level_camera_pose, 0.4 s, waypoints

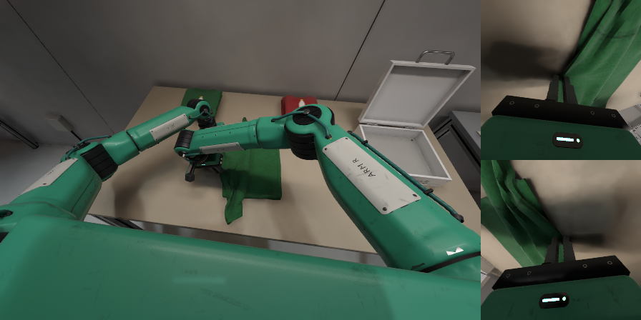R -87 655 402, 39 92 9, -92 37 15, 10. L -80 655 514, 35 92 -18, 92 -38 -10, 10. Base. Head 8 55. Camera 1475, 0 82 57, 100 0 0
R478664351539592509408537515010 L480664378535592482592462490010 B500500500 E500500

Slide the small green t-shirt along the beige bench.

R478664351539592509408537515004 L479664379535592482592463490004
